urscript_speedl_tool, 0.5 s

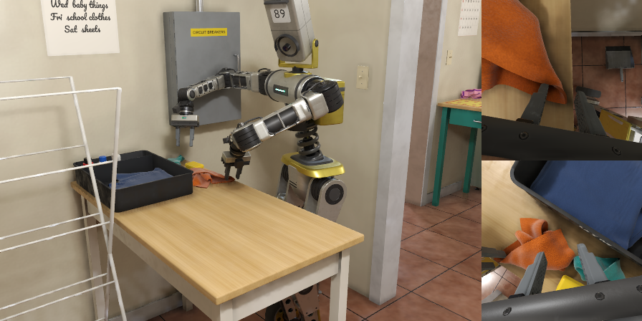R -244 471 1878, -4 94 -33, -99 0 14, 46. L -44 609 1846, -19 93 33, 92 5 40, 40. Base. Camera 631, 0 28 96, 100 1 0

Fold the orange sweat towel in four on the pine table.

speedl(in_tool([0.000, 0.000, 0.000, 0.00, 0.00, 0.00]), a=5) # right
rq_move(148) # right
speedl(in_tool([-0.006, -0.002, 0.012, 0.01, 0.00, 0.00]), a=5) # left
rq_move(176) # left
set_base([0.000, 0.000, 0.000])
